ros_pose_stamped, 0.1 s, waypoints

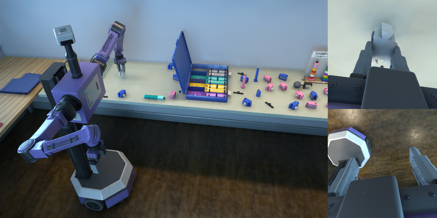R 350 -481 250, 0 0 -100, 0 -100 0, 94. L 78 622 86, -1 0 -100, 98 -20 -1, 34. Base. Camera 876 -1230 1298, -18 74 -65, 98 19 -5
right_pose: {position: {x: 0.3496, y: -0.4812, z: 0.2503}, orientation: {x: -1.000, y: 0.000, z: 0.000, w: 0.000}}
right_gripper: {position: 0.0940}
left_pose: {position: {x: 0.0783, y: 0.6218, z: 0.0858}, orientation: {x: -0.774, y: -0.633, z: 0.002, w: 0.002}}
left_gripper: {position: 0.0344}
base: {forward: 0.0000, left: 0.0000, turn_left: 0.000}

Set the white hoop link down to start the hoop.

right_pose: {position: {x: 0.3496, y: -0.4817, z: 0.2500}, orientation: {x: -1.000, y: 0.000, z: 0.000, w: 0.000}}
left_pose: {position: {x: 0.0784, y: 0.6221, z: 0.0506}, orientation: {x: -0.776, y: -0.631, z: 0.000, w: 0.004}}
left_gripper: {position: 0.0246}
base: {forward: -0.0001, left: 0.0000, turn_left: 0.000}
